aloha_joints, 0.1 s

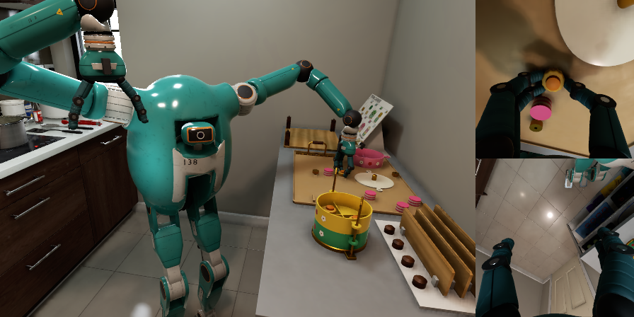R joints 109 95 -56 119 129 -113 -31, 288 -301 356, 0 0 -100, 0 100 0, 126, tips 0 -75 146, 12 74 147, -12 74 147. L joints 55 114 -83 98 -69 54 -29, 279 605 22, 0 -1 -100, 93 -36 0, 28, tips 0 22 145, 12 -25 146, -12 -22 146. Torso joints 480. Base. Camera 984 -420 519, -77 52 -36, 55 83 3
[0.958, 1.983, -1.442, 1.716, -1.205, 0.947, -0.504, 0.22, 0.000, 0.022, 0.145, 0.012, -0.025, 0.146, -0.012, -0.022, 0.146, 1.907, 1.662, -0.969, 2.075, 2.248, -1.970, -0.539, 1.00, 0.000, -0.075, 0.146, 0.012, 0.074, 0.147, -0.012, 0.074, 0.147, 0.480, 0.000, 0.000, 0.000]

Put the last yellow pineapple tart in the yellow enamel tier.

[0.981, 2.025, -1.399, 1.736, -1.193, 1.013, -0.491, 0.09, 0.000, 0.015, 0.143, 0.012, -0.017, 0.145, -0.012, -0.015, 0.144, 1.907, 1.664, -0.969, 2.076, 2.248, -1.970, -0.540, 1.00, 0.000, -0.075, 0.146, 0.012, 0.074, 0.147, -0.012, 0.074, 0.147, 0.480, 0.000, 0.000, 0.000]
